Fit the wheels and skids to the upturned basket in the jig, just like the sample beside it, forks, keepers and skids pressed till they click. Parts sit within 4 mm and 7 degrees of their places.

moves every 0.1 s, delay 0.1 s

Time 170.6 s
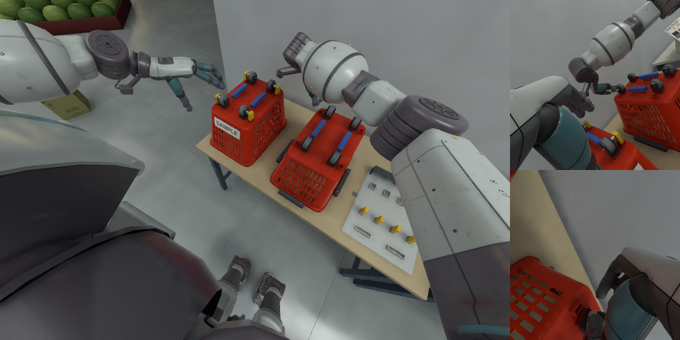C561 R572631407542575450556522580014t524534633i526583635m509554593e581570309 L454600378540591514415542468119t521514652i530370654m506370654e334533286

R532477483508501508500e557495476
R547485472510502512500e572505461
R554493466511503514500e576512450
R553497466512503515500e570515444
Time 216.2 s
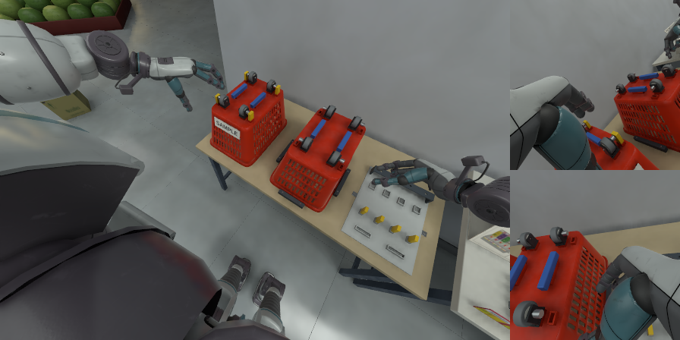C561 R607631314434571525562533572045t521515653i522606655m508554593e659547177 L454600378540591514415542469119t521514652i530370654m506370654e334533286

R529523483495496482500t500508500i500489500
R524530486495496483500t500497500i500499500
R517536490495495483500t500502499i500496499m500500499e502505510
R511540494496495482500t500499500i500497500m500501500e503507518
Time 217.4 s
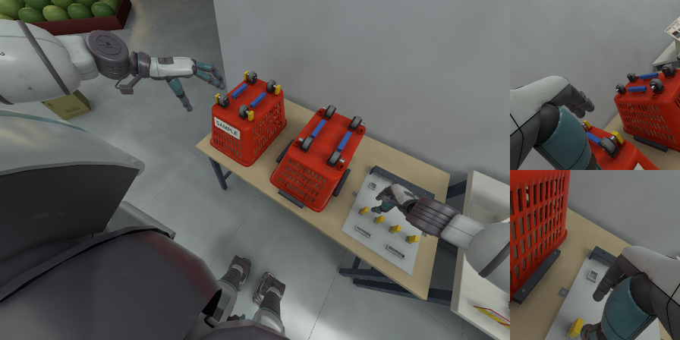C561 R625674304494600501560503580023t521527653i522588654m509554592e660560194 L454600378540591514415542468119t521514652i530370654m506370654e334533286

R500520500e498511510
R499515499500500499500
R500508500
hold
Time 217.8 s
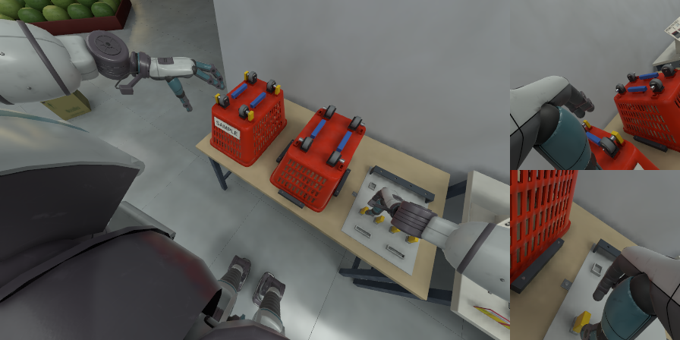C561 R625683304499600500559501581025t521527653i522589655m509554593e659564199 L454600378540591514415542468119t521514652i530370654m506370654e334533286

hold
hold
hold
R500502500
R500505499
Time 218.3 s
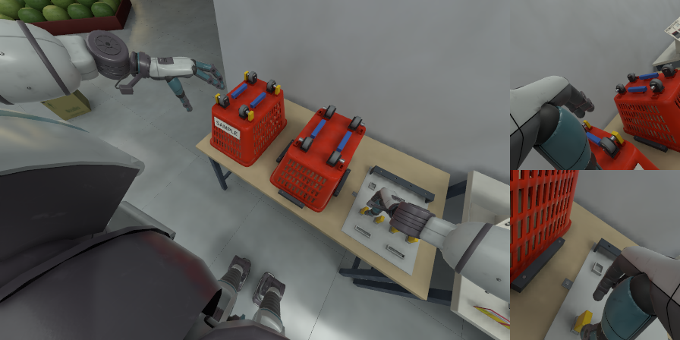C561 R625684304499600500559501581025t521526653i522589655m509554593e659565199 L454600378540591514415542469119t521514652i530370654m506370654e334533286

R500510499
R501512498
R500514499
R500513500
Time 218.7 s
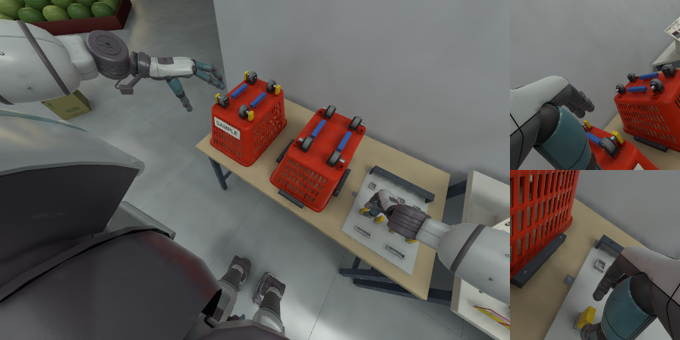C561 R626688303499600500559501581025t521526653i522589655m509554593e658567200 L454600378540591514415542469119t521514652i530370654m506370654e334533286

R500511500
R500507500
R500503500
R500501500
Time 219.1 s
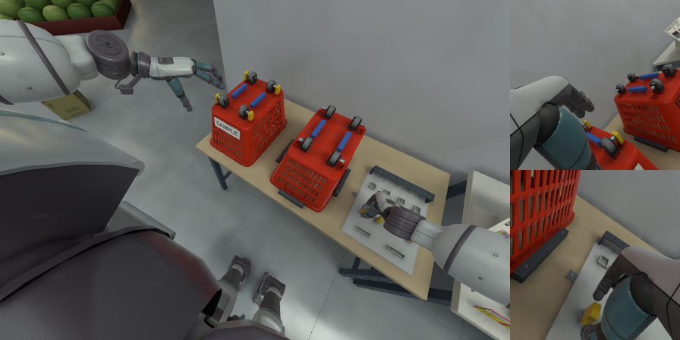C561 R625692303499600500559501581025t521526653i522589655m509554593e658569201 L454600378540591514415542469119t521514652i530370654m506370654e334533286

hold
hold
R500501500t500502500i500499500
R500501500499501501500t500505500i500496500
R501501500
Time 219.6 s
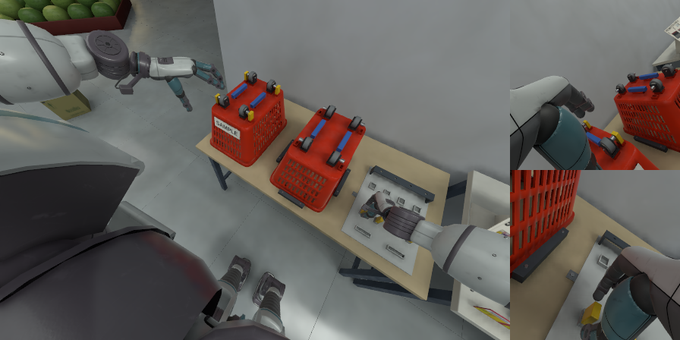C561 R625693303499600500559501580023t521527653i522589655m509554593e658570201 L454600378540591514415542469119t521514652i530370654m506370654e334533286

R501500500t500504500i500496500e501497503
Rt500504500i500496500
Ri500496500
Rt500504500i501496500
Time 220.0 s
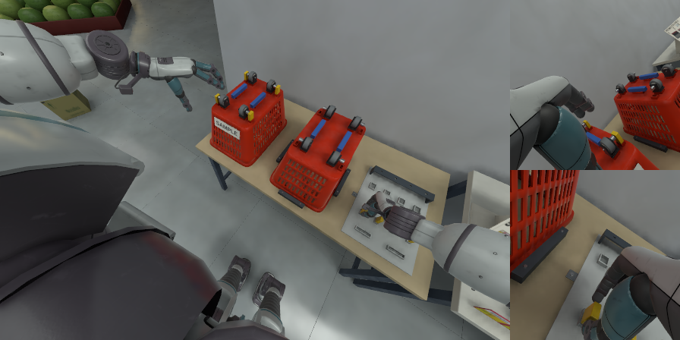C561 R626693303498600499560502580015t522533653i523584655m509554593e658569202 L454600378540591514415542469119t521514652i530370654m506370654e334533286

Rt500504500i501496500
Rt500504500i501496500
Rt500499500i500496500
R500499500t500504499i500496499m500500499
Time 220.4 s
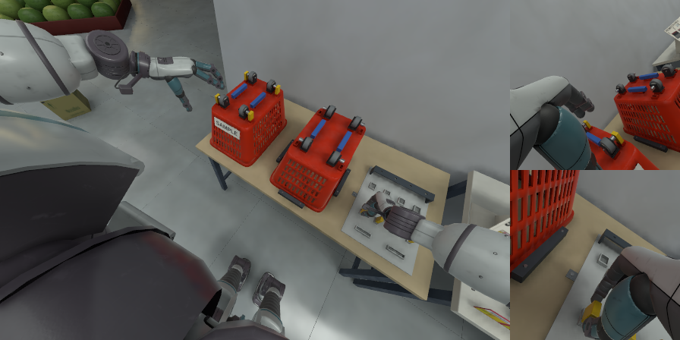C561 R626693303498600499560502580010t522536653i524580655m509554593e658569202 L454600378540591514415542469119t521514652i530370654m506370654e334533286

R500494500t501510497i501492497m500500496
R500487500t501515496i502489496
R500478500m500500496
R499470501i501488497m500500496
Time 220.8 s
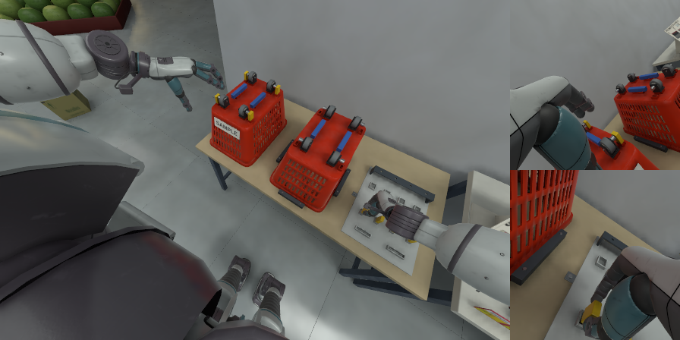C561 R625690303498600499560502580009t522537653i524579654m509554590e658568200 L454600378540591514415542469119t521514652i530370654m506370654e334533286

R498462503m500500496e504481491
R498456505m500500496e504478492
R496450509e503478493
R495447511m500500496e503479495
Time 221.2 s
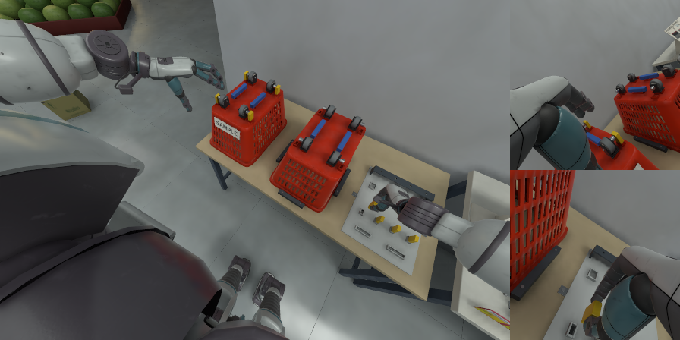C561 R625675304498600500560501580008t521538653i523579654m509554585e659560197 L454600378540591514415542469119t521514652i530370654m506370654e334533286

R492447514e503481500
R491449516m500500497e503483505
R490448521m500501498e502483510
R489449523e502483516
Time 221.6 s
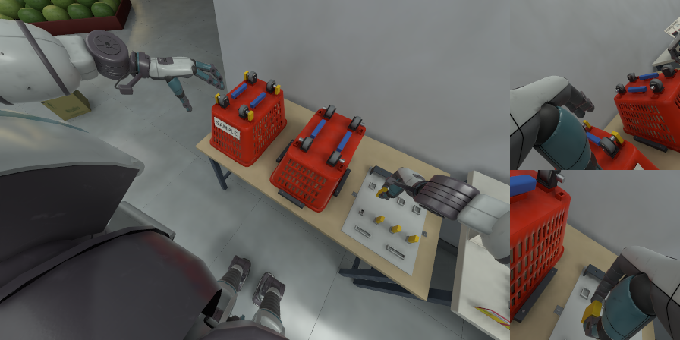C561 R621650310498600500560501580008t521538653i523579654m509554580e661552196 L454600378540591514415542469119t521514652i530370654m506370654e334533286

R488451526e501484521
R485454527e501485526
R485453530e499484530
R484458531500500499500e498485534
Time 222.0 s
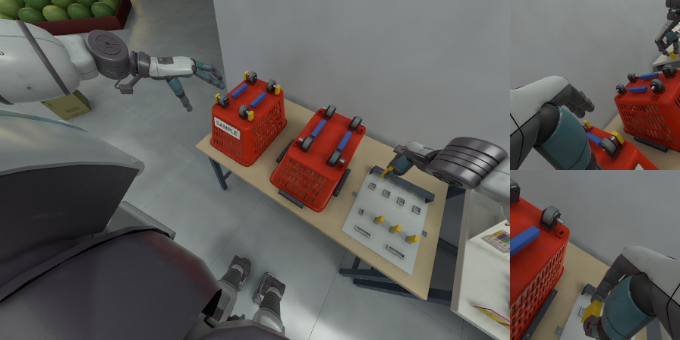C561 R616630321498600500560502580009t521538653i523579654m509555579e661546203 L454600378540591514415542469119t521514652i530370654m506370654e334533286

R483458534e497484537
R481460535e495484539
R481462537e493484541
R481463539500501500500e491483543
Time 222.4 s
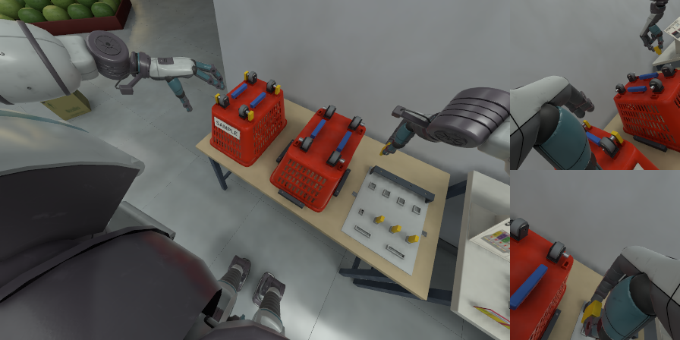C561 R609613336499600500560501580009t521538653i523579654m509555579e660540218 L454600378540591514415542469119t521514652i530370654m506370654e334533286

R479468540500501500500e489485545
R478469541e487485545
R478471543501500499500e484485545
R477475544e481487546
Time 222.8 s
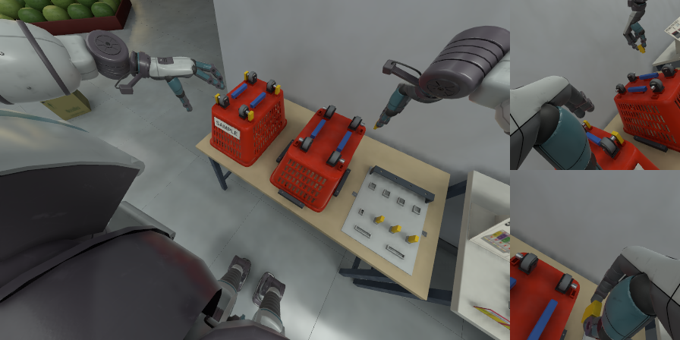C561 R600599353499600500561501579009t521538653i523579654m509555579e655533237 L454600378540591514415542468119t521514652i530370654m506370654e334533286

R476479546e479489547
R475483547e476492547
R475489548e474495547
R474493549501501499500e471497546
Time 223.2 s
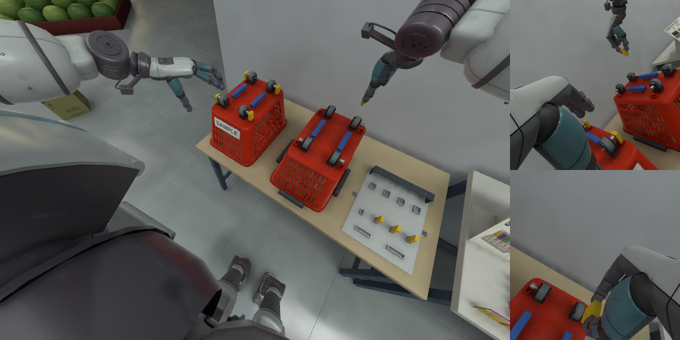C561 R590591372499600500561501579009t521538653i523579654m509555579e647528257 L454600378540591514415542468119t521514652i530370654m506370654e334533286

R475504548e470503545
R475512547e470507542
R477523544502500499500e471513537
R480532539e472519533
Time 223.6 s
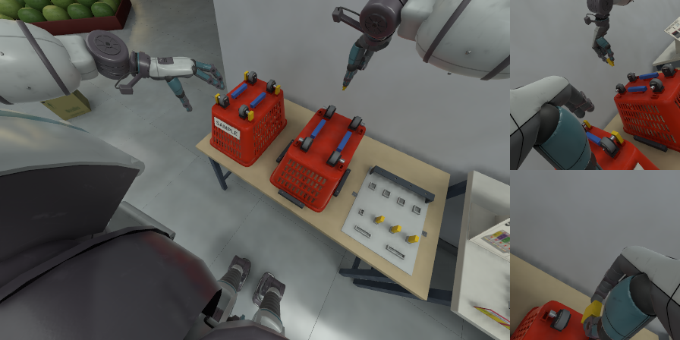C561 R580593392500600500562500579009t521538653i523579654m509555579e634528276 L454600378540591514415542468119t521514652i530370654m506370654e334532286

R484540531e476523526
R489546523e481526520
R493547515e486526513
R495542510e490523508
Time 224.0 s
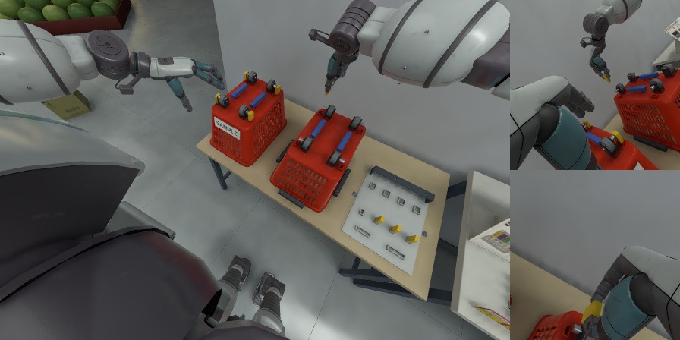C561 R573610405501600500562499579009t521538653i523579654m509555579e623537288 L454600378540591514415542468119t521514652i530370654m506370654e334533286

R498536505e494519505
R499532502
R500525501
R500518500
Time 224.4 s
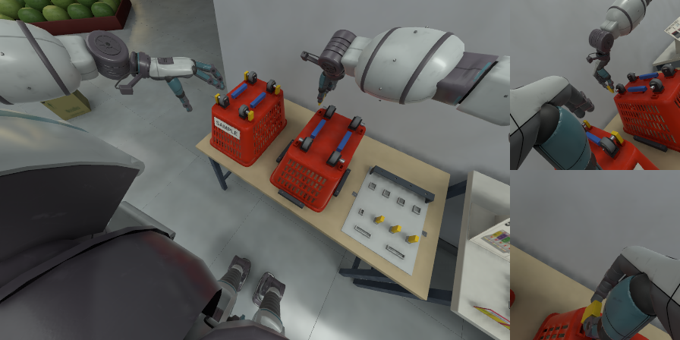C561 R572623407501600501561499579009t521538653i523579654m509555579e620545291 L454600378540591514415542468119t521514652i530370654m506370654e334533286

R500511499
R500505499501500500500
hold
hold
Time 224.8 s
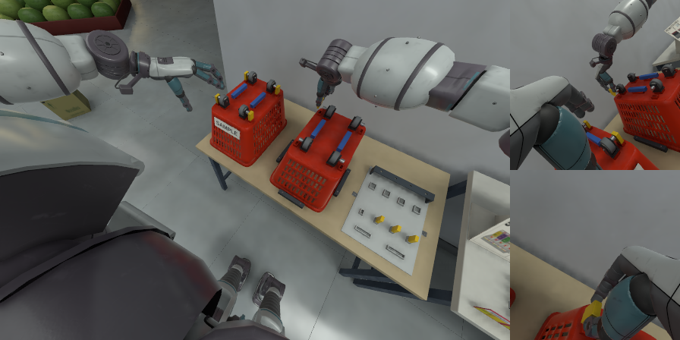C561 R572628407501600502562498579009t521538653i523579654m509555579e619549291 L454600378540591514415542469119t521514652i530370654m506370654e334533286

R502503498500501500500
R504506497501502500500t503512497m500501499
R505507496
R505506496501501500500
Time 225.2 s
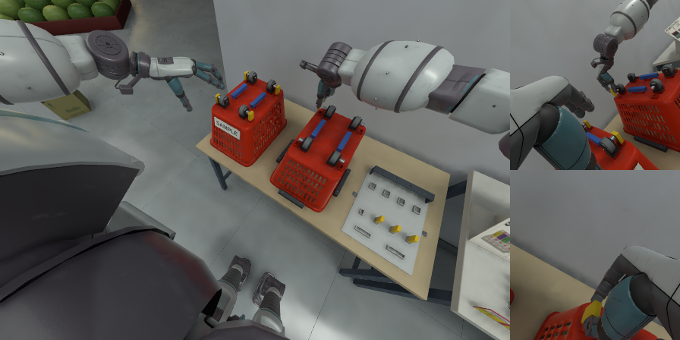C561 R573629406501600502563498578009t521538653i523579654m509556579e620549290 L454600378540591514415542469119t521514652i530370654m506370654e334533286

R505504495
R505503495e504498496
R504503497
R502503499
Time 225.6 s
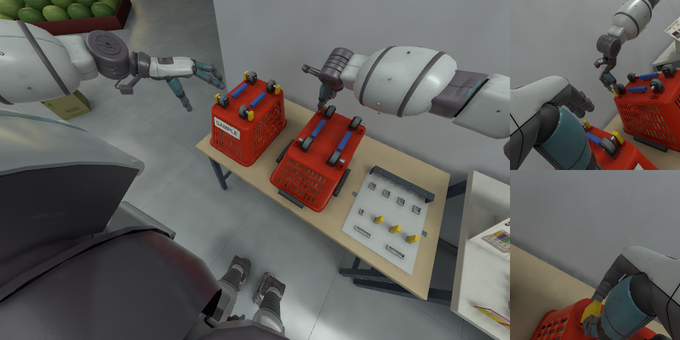C561 R575631405501600503563497577009t522537653i523578654m509556578e622550289 L454600378540591514415542469119t521514652i530370654m506370654e334533286

R500507499
R500507500
R500505500
R500504500
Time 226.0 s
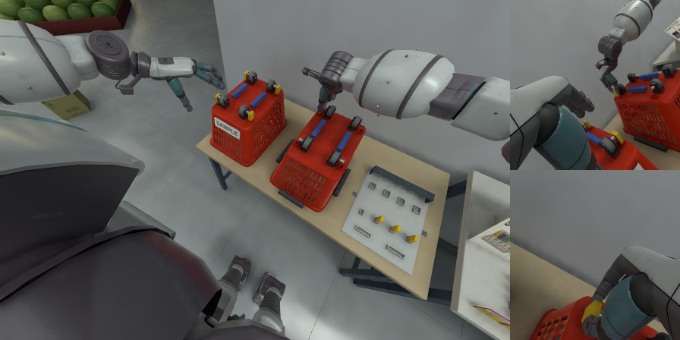C561 R575633404501600503563497577009t522537653i523578654m509556578e622551289 L454600378540591514415542469119t521514652i530370654m506370654e334533286

hold
hold
R500500501500501500500
hold
